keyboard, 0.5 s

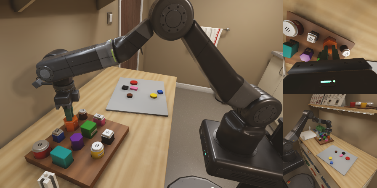R -254 408 493, 0 100 0, -17 0 98, 13. Camera 497, 4 50 87, 100 -8 0

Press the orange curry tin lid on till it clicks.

> d1 r7 s1 z52
